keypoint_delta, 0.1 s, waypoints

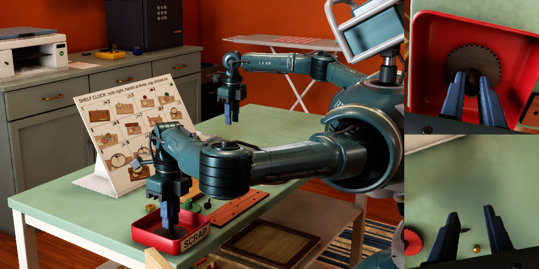R 101 504 1761, 0 100 1, 62 0 78, 31. L -76 563 1109, 0 100 0, 59 0 80, 17. Base. Camera 604, 0 30 95, 100 0 0

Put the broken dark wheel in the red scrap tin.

R500500501500500498499500498 L500501500508500511492500489 B499500500
